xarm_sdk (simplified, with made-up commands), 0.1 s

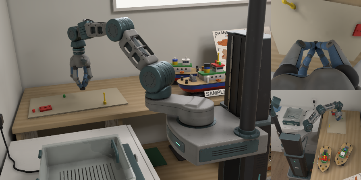R 466 -501 95, 1 0 -100, 81 -59 1, 11, tips 0 -15 158, 15 0 158, 0 15 158, -15 0 158. Base. Camera 548 1013 557, -22 -92 -32, -97 25 -4
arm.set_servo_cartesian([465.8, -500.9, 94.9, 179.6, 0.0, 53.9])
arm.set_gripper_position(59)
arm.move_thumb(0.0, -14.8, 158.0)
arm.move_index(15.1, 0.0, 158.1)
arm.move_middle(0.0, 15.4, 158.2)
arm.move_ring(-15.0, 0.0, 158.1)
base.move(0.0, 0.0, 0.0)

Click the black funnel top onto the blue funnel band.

arm.set_servo_cartesian([405.8, -513.0, 114.7, 179.9, 0.4, 48.9])
arm.set_gripper_position(0)
arm.move_thumb(0.0, -4.7, 152.6)
arm.move_index(1.1, 0.0, 150.5)
arm.move_middle(0.0, 1.4, 150.6)
arm.move_ring(-1.0, 0.0, 150.5)
base.move(0.0, -0.1, 0.0)
